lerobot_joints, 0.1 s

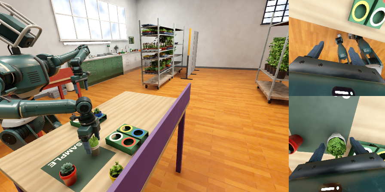R joints 74 54 -84 75 -96 80 -149, 527 -370 58, 1 2 -100, 17 99 2, 80. L joints 113 39 -109 131 -80 75 59, 316 120 178, 0 0 -100, -48 -87 0, 80. Torso joints 441. Base. Camera 765 -913 501, 3 93 -36, 100 -5 -4
{"right_j1.pos": 74.2, "right_j2.pos": 53.6, "right_j3.pos": -83.8, "right_j4.pos": 75.3, "right_j5.pos": -96.4, "right_j6.pos": 80.3, "right_j7.pos": -148.6, "right_grip.pos": 73, "left_j1.pos": 112.8, "left_j2.pos": 39.4, "left_j3.pos": -109.2, "left_j4.pos": 131.4, "left_j5.pos": -79.5, "left_j6.pos": 75.2, "left_j7.pos": 58.8, "left_grip.pos": 73, "t1.pos": 441.4, "forward.pos": 0.0, "left.pos": 0.0, "turn_left.pos": 0.0}

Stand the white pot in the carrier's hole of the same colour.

{"right_j1.pos": 74.2, "right_j2.pos": 53.5, "right_j3.pos": -83.8, "right_j4.pos": 75.3, "right_j5.pos": -96.4, "right_j6.pos": 80.4, "right_j7.pos": -148.7, "right_grip.pos": 47, "left_j1.pos": 112.8, "left_j2.pos": 39.4, "left_j3.pos": -109.2, "left_j4.pos": 131.4, "left_j5.pos": -79.5, "left_j6.pos": 75.2, "left_j7.pos": 58.7, "left_grip.pos": 73, "t1.pos": 441.4, "forward.pos": 0.0, "left.pos": 0.1, "turn_left.pos": 0.0}
